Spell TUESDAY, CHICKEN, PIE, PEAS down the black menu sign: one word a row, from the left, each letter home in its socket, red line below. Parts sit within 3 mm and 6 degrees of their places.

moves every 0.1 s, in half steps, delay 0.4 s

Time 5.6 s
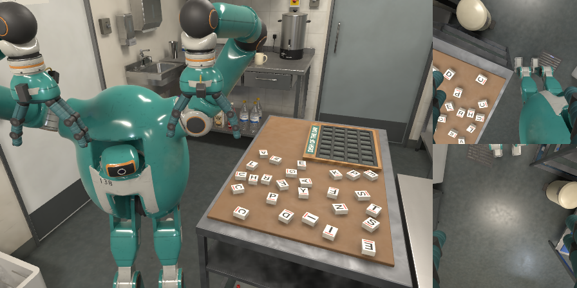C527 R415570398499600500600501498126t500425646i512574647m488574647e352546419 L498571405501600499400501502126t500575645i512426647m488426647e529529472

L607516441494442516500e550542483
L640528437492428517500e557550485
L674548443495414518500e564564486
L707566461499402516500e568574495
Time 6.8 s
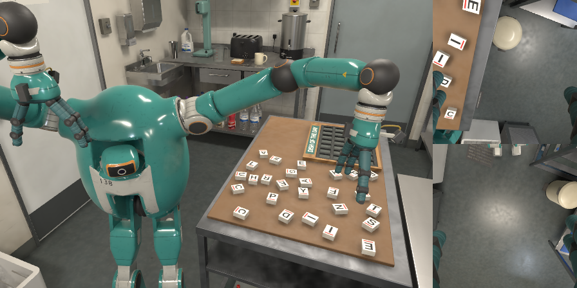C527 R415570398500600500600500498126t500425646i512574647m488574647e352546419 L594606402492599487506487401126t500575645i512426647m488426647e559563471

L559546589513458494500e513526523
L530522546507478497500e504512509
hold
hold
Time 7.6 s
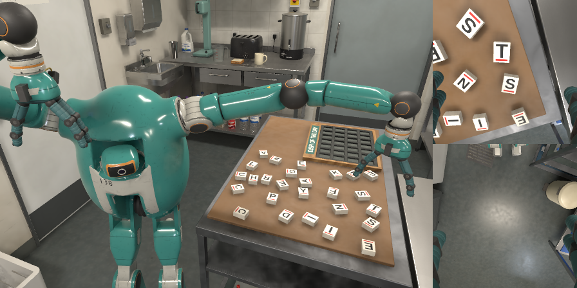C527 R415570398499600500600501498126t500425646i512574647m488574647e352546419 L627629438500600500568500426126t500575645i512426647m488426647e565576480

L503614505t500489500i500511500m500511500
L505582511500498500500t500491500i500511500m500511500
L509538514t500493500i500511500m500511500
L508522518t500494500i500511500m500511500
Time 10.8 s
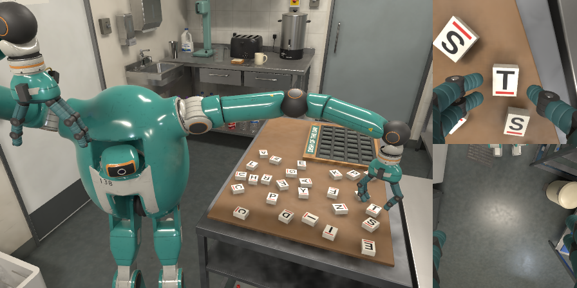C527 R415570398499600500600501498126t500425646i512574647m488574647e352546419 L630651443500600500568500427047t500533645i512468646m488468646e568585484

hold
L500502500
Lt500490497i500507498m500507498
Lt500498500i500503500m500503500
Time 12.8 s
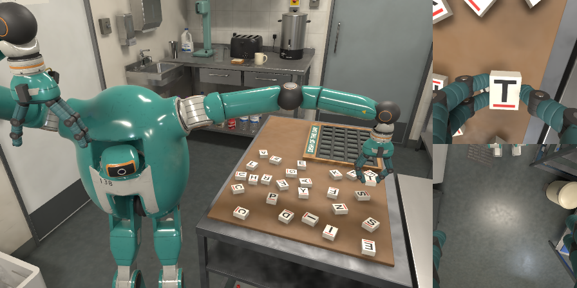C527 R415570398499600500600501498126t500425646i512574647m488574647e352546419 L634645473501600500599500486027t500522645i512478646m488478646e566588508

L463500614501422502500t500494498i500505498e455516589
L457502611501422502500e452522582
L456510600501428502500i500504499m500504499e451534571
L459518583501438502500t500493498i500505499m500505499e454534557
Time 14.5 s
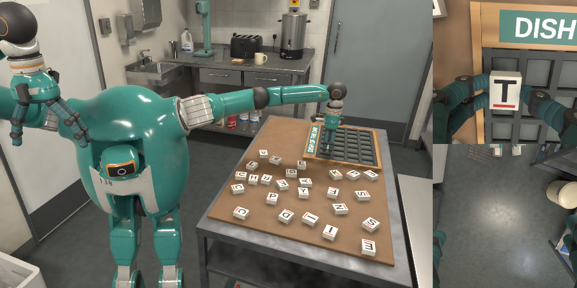C527 R415570398499600500600501498126t500425646i512574647m488574647e352546419 L617650529500600500536500593028t500523645i512478646m488478646e545604548

L500516500
L500510500
L500506500
L500504500
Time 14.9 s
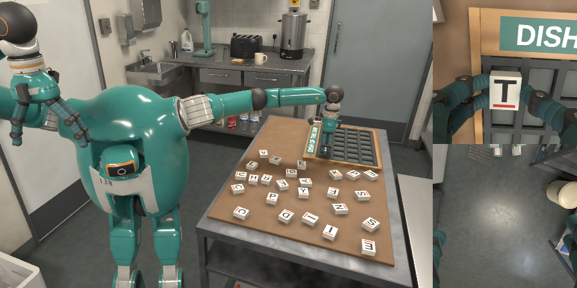C527 R415570398499600500600501498126t500425646i512574647m488574647e352546419 L616653529500600500535499594028t500523645i512478646m488478646e544605548

hold
hold
hold
Lt500495499i500504499m500504499
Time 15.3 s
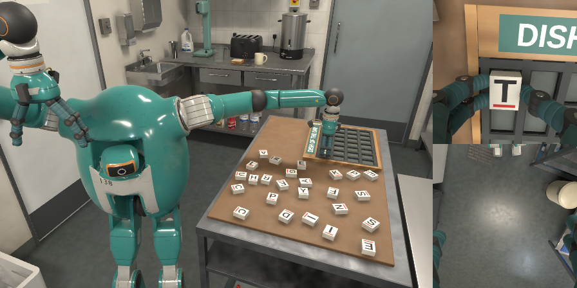C527 R415570398499600500600501498126t500425646i512574647m488574647e352546419 L616655529500600500535500594028t500523645i512478646m488478646e544606548

Lt500501500i500501500m500501500
Lt500502500i500498500m500498500
Lt500502500i500497500m500497500
L500490500t500503500i500496500m500496500
L500478500t500507500i500492500m500492500
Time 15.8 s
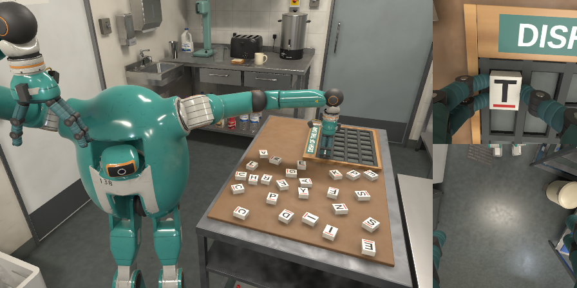C527 R415570398499600500600501498126t500425646i512574647m488574647e352546419 L616655529500600500535500594029t500524645i512478646m488478646e544606548

L500458500t500507500
L500444500
L500446500
L500460500
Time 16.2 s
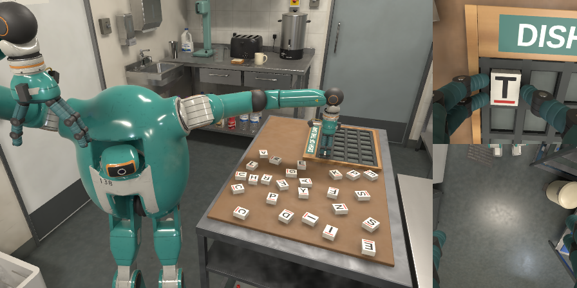C527 R415570398499600500600501498126t500425646i512574647m488574647e352546419 L616653529500600500535500594038t500528645i512473647m488473646e544605548

L501480502
L500494500
hold
hold
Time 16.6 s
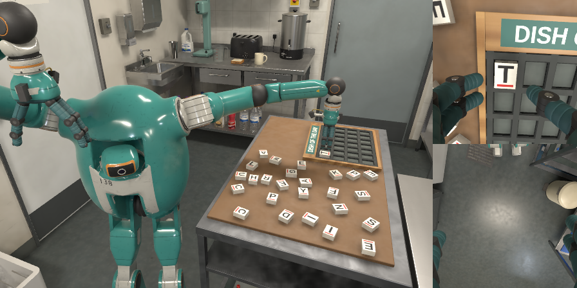C527 R415570398499600500600501498126t500425646i512574647m488574647e352546419 L616642529500600500535499594047t500533645i512468647m488468646e545599548

B500500499
B499496496
B498490491
B496483486
B494477480
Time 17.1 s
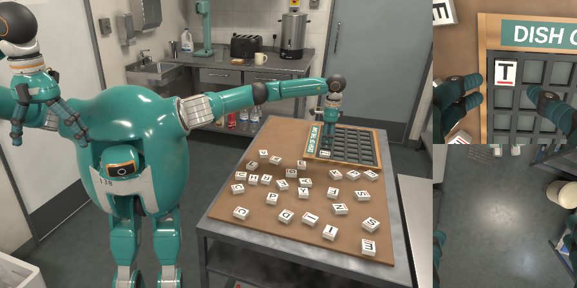C527 R415570398499600500600501498126t500425646i512574647m488574647e352546419 L616642529500600500535500594047t500533645i512468647m488468646e545599548

B492472476
B491469473
B491467471
B491466470
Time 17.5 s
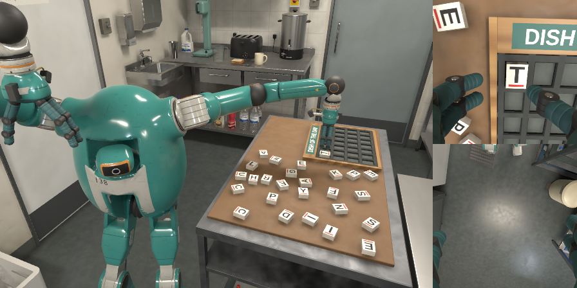C527 R405570400499600500600501494126t500425646i512574647m488574647e343546424 L611642523500600500539500592047t500533645i512468647m488468646e541599545

B491467471
B492470473
B493473477
B494479482
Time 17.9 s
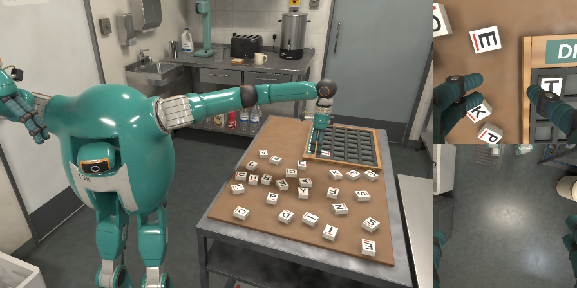C527 R383570407499600500599501485126t500425646i512574647m488574647e324546436 L599642511500600500547500588047t500533645i512468647m488468646e532599540

B496485487
B498492493
hold
hold
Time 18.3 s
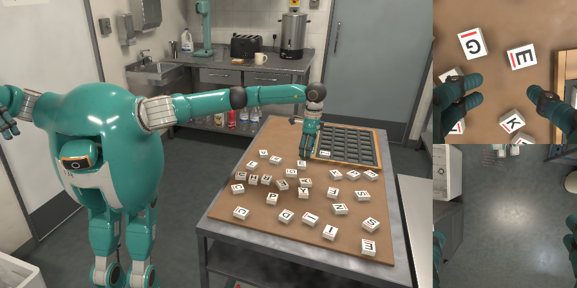C527 R366570414500600500598500479126t500425646i512574647m488574647e309546447 L589641503501600500553499585047t500533645i512468647m488468646e523599536

hold
hold
hold
hold
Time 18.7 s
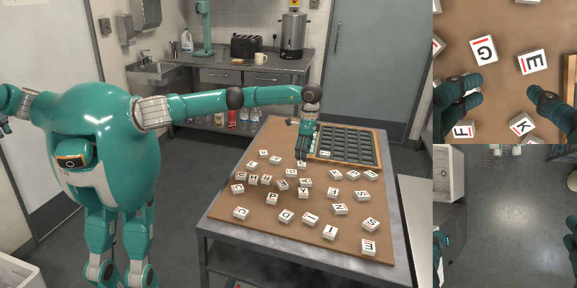C527 R363570415500600500597500477126t500425646i512574647m488574647e306546449 L587642502500600500554500584047t500533645i512468647m488468646e522599535

hold
hold
L493500499500510500500
L482502500500522500500
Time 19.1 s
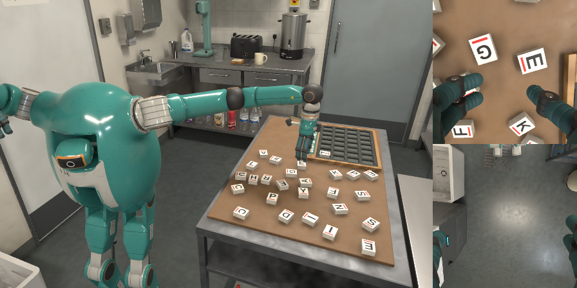C527 R363570415500600500597501477126t500425646i512574647m488574647e306546449 L587642502500600500554500584047t500533645i512468647m488468646e522599535

L471502498500538500500
L459502497500552500500
L447504496500568500500
L438506496500580500500e470512536
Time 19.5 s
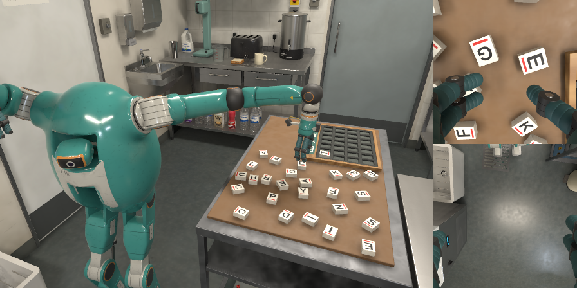C527 R363570415499600500597501477126t500425646i512574647m488574647e306546449 L585642501500600500560500580047t500533645i512468647m488468646e521599537

L434506495500588500500e468518535
L429506495500594500500e468520535
L427506494500596500500e467518533
L429506494498596501500e468518530
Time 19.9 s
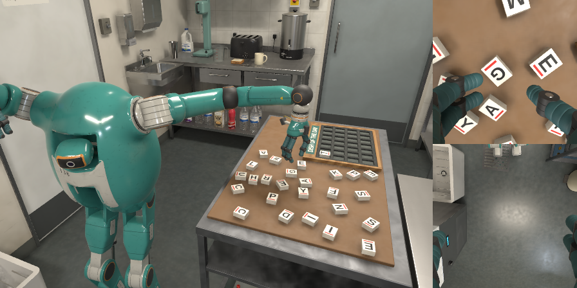C527 R363570415499600500597501477126t500425646i512574647m488574647e306546449 L575643500501600500590499543047t500533645i512468647m488468646e516600544

L429506494498596501500e468516526
L427506494500596500500e469516523
L427506494500596500500e471514522
L429506494500594500500e472514520
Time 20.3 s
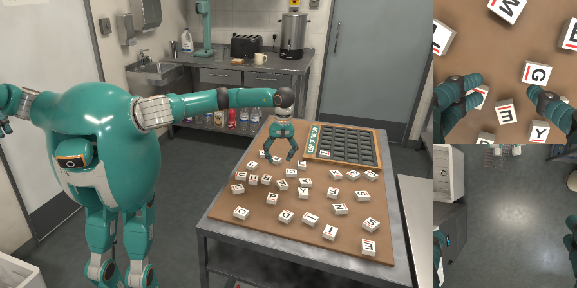C527 R363570415499600500597501477126t500425646i512574647m488574647e306546449 L560644499501600500597499474047t500533645i512468647m488468646e508604551

L429512494500594500500e471516518
L429518494501594502500e468516517
L436520495499586503500
L445522495498574501500
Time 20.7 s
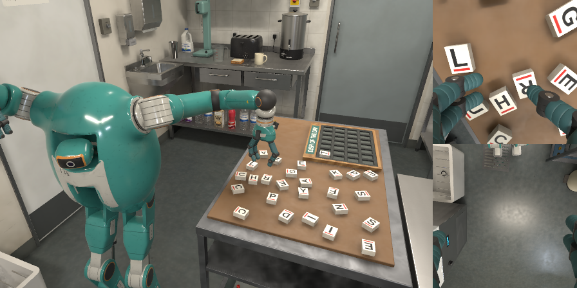C527 R363570415499600500597501477126t500425646i512574647m488574647e306546449 L544645498501600500557500418047t500533645i512468647m488468646e502607556

L459520497498554501500
L472516497500536500500
L488508499500518500500
L497504499
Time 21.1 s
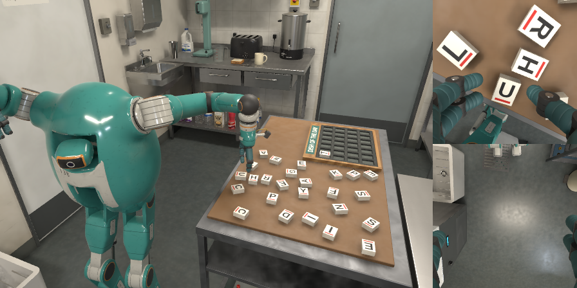C527 R363570415499600500597501477126t500425646i512574647m488574647e306546449 L530650496501600500497500400047t500533645i512468647m488468646e495611560

L500500500
L500500500501500502500
hold
L500500500500500500500
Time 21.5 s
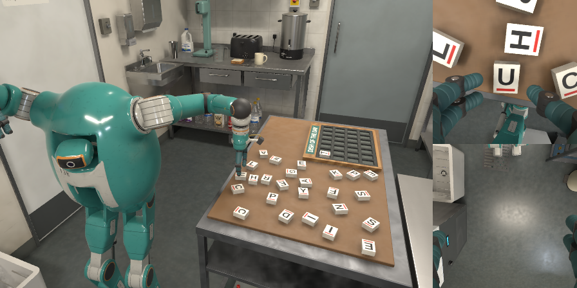C527 R363570415499600500597501477126t500425646i512574647m488574647e306546449 L527652496501600500480500402047t500533645i512468647m488468646e493612560

L500502500t500496500i500504500m500504500
L504516498t500493500i500507500m500507500
L510532498t500493499i500505499m500505499
L507532497t500498500i500503500m500502500
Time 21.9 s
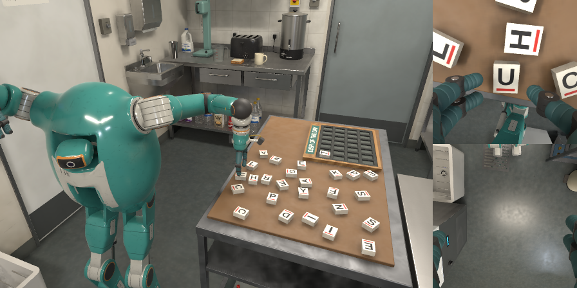C527 R363570415499600500597501477126t500425646i512574647m488574647e306546449 L527652496500600500479500402047t500533645i512468647m488468646e493612560

L504522498t500496500i500505500m500504500
hold
Lm500504500
Lt500494498i500505499m500504499
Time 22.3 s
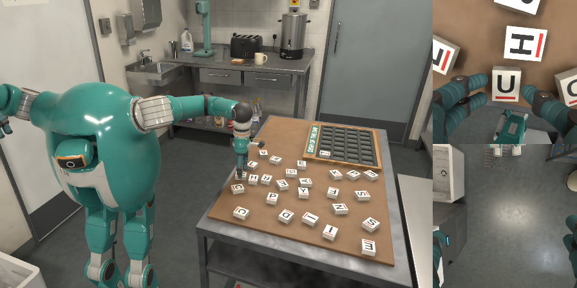C527 R363570415499600500597501477126t500425646i512574647m488574647e306546449 L528657496500600500480500402035t500526645i512474646m488474646e493614560

Lt500487496i500510497m500509498
Lt500483493i500513495m500512496
Lt500485495i500512496m500511497
L500490500m500511497
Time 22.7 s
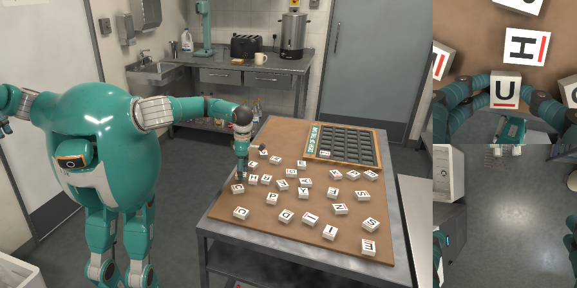C527 R363570415499600500597501477126t500425646i512574647m488574647e306546449 L528658496500600500480500402030t500524645i512477647m488477646e493615560

L500476500t500487496
L500450500i500511497m500510497
L499430503t500488496e519474498
L499434503i500510497m500509497e519484493
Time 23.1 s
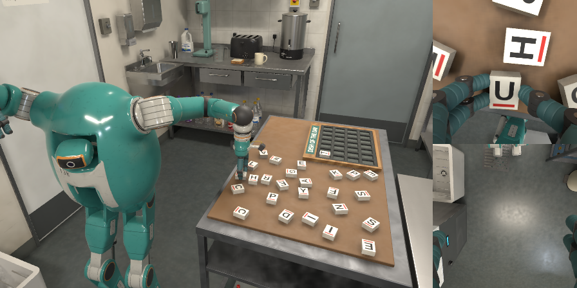C527 R363570415499600500597501477126t500425646i512574647m488574647e306546449 L528657496500600500480500402027t500522644i512478646m488478646e493615560

L500452500t500489497m500508498e515490493
L500474500e508492494
Li500509498
Lt500489497
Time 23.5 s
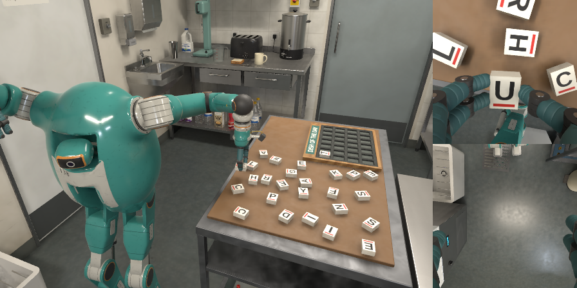C527 R363570415499600500597500477126t500425646i512574647m488574647e306546449 L528645496500600500480500402027t500522645i512478646m488478646e496610559

Lt500490497i500508498m500507498
Lt500491497
Lt500492497i500507498m500506498
L502500499
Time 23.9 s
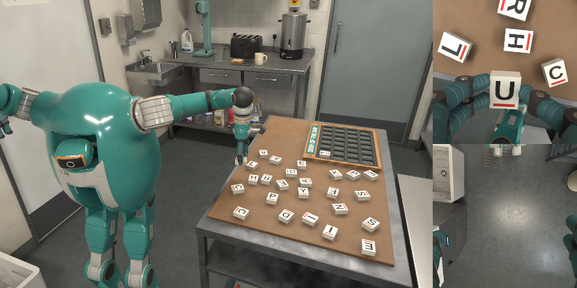C527 R363570415499600500597501477126t500425646i512574647m488574647e306546449 L528641496500600500480500402027t500522645i512478646m488478646e497609559

L503500501t500493498m500505499
Lt500492498m500506499
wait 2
B498502499
B493506495
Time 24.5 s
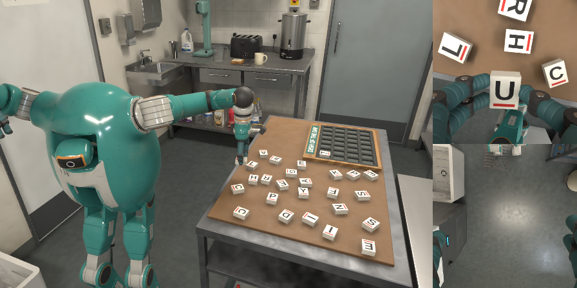C527 R363570415499600500597501477126t500425646i512574647m488574647e306546449 L528641496500600500480500402028t500523645i512478646m488478646e497609559

Lt500493498i500506498m500505498 B486513490
B479520484
Lm500505499 B473526480
Lm500505499 B468530476
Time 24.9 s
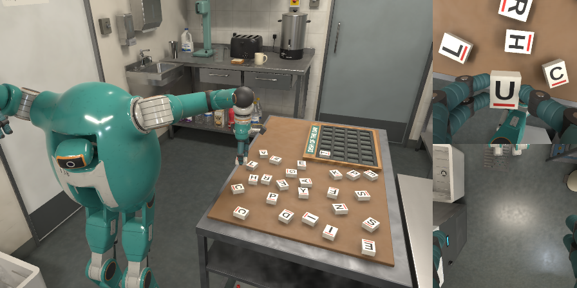C527 R363570415500600500597500477126t500425646i512574647m488574647e307546450 L528641496500600500479500402028t500523645i512478646m488478646e498609559

Lt500492498m500506499 B465533474
B463535472
B463536472
Lt500493498 B464535473
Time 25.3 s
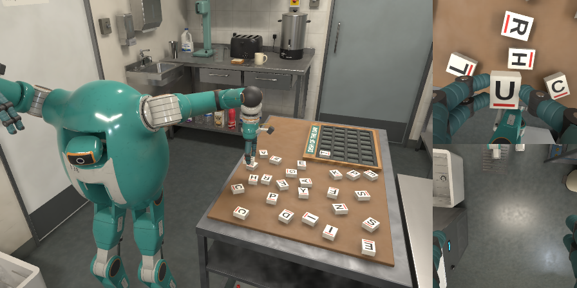C527 R370570424500600500596500472126t500425646i512574647m488574647e317546463 L539641496500600500475500403028t500523645i512478646m488478646e514609561

B466533474
Lt500494498m500505499 B470529477
Li500505499m500504499 B475523481
B481517486
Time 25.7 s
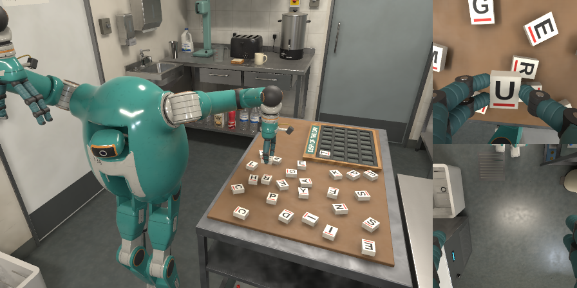C527 R382570439500600500593500464126t500425646i512574647m488574647e332546481 L557641496500600500467500406028t500523645i512478646m488478646e537609563

B488511491
hold
hold
hold
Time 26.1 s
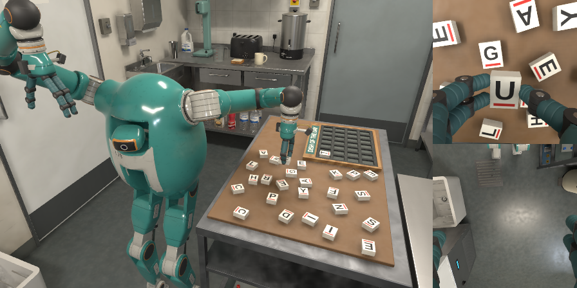C527 R393570449499600500591501458126t500425646i512574647m488574647e344546494 L571642495500600500461500408028t500523645i512478646m488478647e553609563

hold
hold
hold
hold
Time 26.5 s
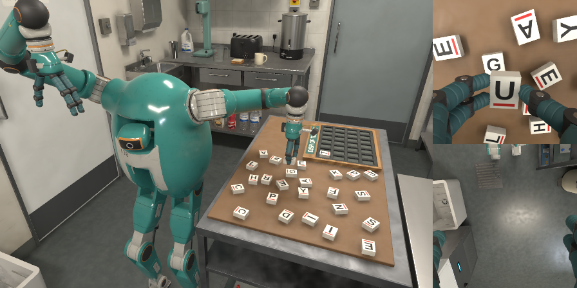C527 R394570450500600500591501458126t500425646i512574647m488574647e345546495 L572641494500600500460500408028t500523645i512478647m488478647e555609563

hold
L506500504500490500500
L513500509500478500500
L523502516500462500500
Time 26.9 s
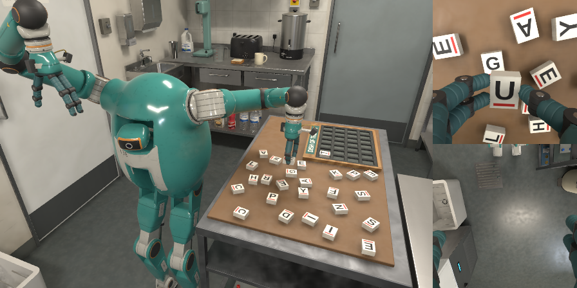C527 R394570450499600500591501458126t500425646i512574647m488574647e345546495 L572642495500600500460500408028t500523645i512478647m488478647e555609563

L532502521500446500500e492506506
L541502527500430500500e492510506
L550502532500418500500e490508507
L555504538501410502500e490504507
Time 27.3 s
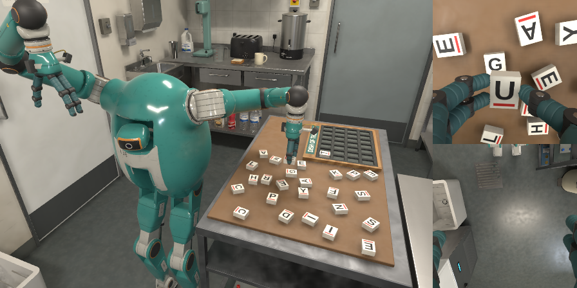C527 R394570450500600500591501458126t500425646i512574647m488574647e345546495 L574642496500600500470500405028t500523645i512478647m488478647e554609564

R500500500 L558504539501406502500e492502506
L556504540500404500500e495502504
L555502543502402499500e497500504
L553502544502402499500e498500501
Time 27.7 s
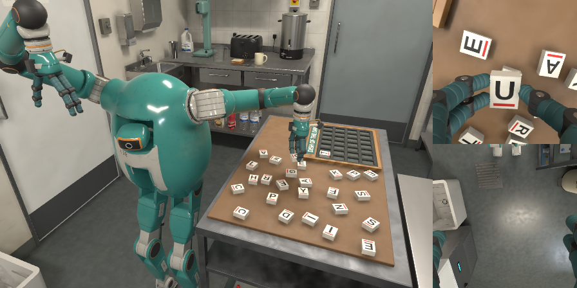C527 R394570450500600500591501458126t500425646i512574647m488574647e345547495 L583642502500600500524500403028t500523645i512478647m488478647e552610565

L553504544502404499500
L553504544500404500500
L552502546500404500500e505500496
L553502548501402502500e506502495
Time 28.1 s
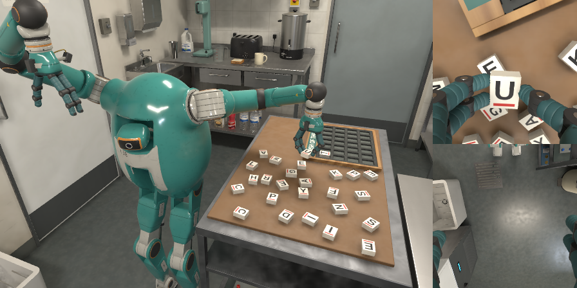C527 R394570450500600500591500458126t500425646i512574647m488574647e346546495 L595643511500600500582500443028t500523645i512478647m488478647e551611566

L551504549501402502500e507502492
L549506548502402499500e507502492
L548508546502406499500e509502491
L543516544500414500500e509504491
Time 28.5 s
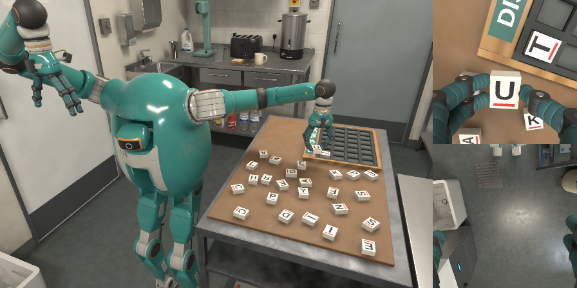C527 R394570450500600500591501458126t500425646i512574647m488574647e346546495 L607643521500600499599500511028t500523645i512478647m488478647e552611565

L538520540500424500500e508508489
L527518529502444499500
L517516518502464499500
L509510509500482500500
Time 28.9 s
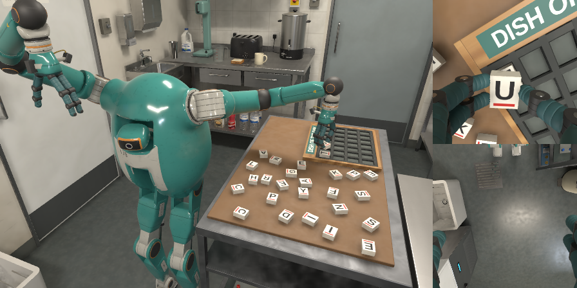C527 R394570450500600500591500458126t500425646i512574647m488574647e346546495 L617645532500600499568501573028t500523645i512478647m488478647e554611563

L504502503500494500500
hold
hold
L492500506
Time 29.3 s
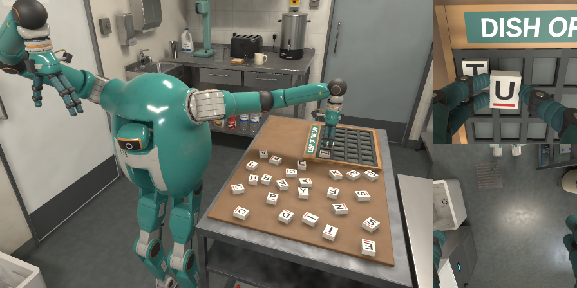C527 R394570450500600500591501458126t500425646i512574647m488574647e346546495 L622649538500600500537500593028t500523645i512478647m488478647e554612562

L486502513
L490508511
L497516504
L500520500
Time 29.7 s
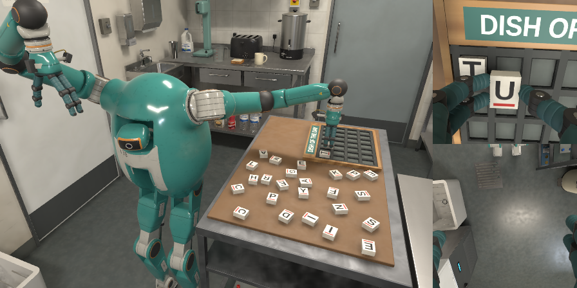C527 R394570450500600500591501458126t500425646i512574647m488574647e345546495 L622649538500600500536500593028t500523645i512478647m488478647e554612562

L500518500
L500514500
L500510500
L500506500
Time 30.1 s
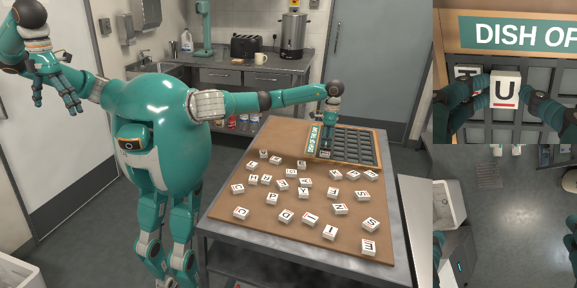C527 R394570450500600500591501458126t500425646i512574647m488574647e346546495 L620651539500600500536500593028t500523645i512478647m488478647e552614563

L500504500
hold
hold
hold
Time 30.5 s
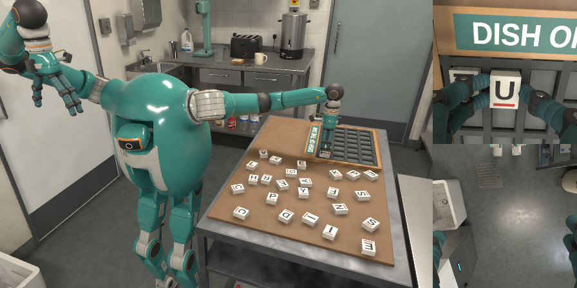C527 R394570450500600500591501458126t500425646i512574647m488574647e345546495 L620654540500600500536500593028t500523645i512478647m488478647e552615563

Lt500497499i500503499m500503499
Lt500501500i500501500m500501500
Lt500501500i500498500m500498500
Lt500502500i500497500m500497500
L500496500t500502500i500497500m500496500
L500492500i500497500m500497500
L500484500
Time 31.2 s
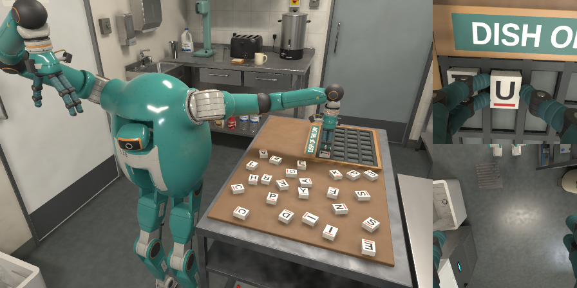C527 R394570450500600500591501458126t500425646i512574647m488574647e346546495 L620654540500600500536500593030t500525645i512477647m488477647e552615563

L500480500t500501500i500499500
L500486500
hold
hold
